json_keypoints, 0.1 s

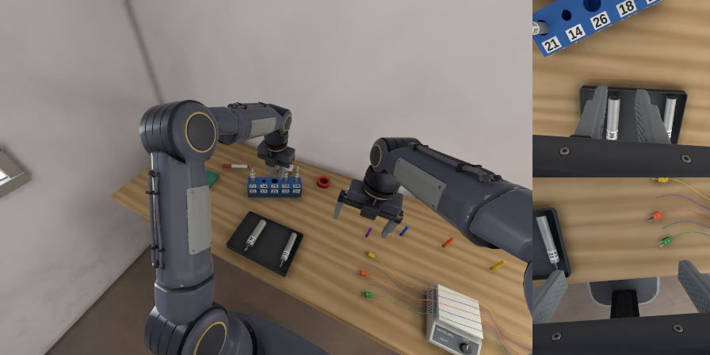R 445 -28 1058, 0 0 -100, 0 -100 0, 110. L 555 263 1011, 8 0 -100, -3 -100 0, 27. Camera 45 38 1548, 63 33 -71, 46 -89 0
{"right": {"points": [444.8, -27.9, 1178.2, 444.7, 37.0, 1058.1, 444.7, -93.0, 1058.3]}, "left": {"points": [545.4, 263.3, 1130.3, 554.6, 239.5, 1010.7, 556.1, 286.5, 1010.7]}}

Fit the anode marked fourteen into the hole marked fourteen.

{"right": {"points": [444.9, -27.8, 1178.1, 444.8, 37.1, 1058.0, 444.8, -92.9, 1058.2]}, "left": {"points": [592.1, 251.7, 1123.0, 604.2, 228.3, 1003.6, 606.1, 275.2, 1003.8]}}
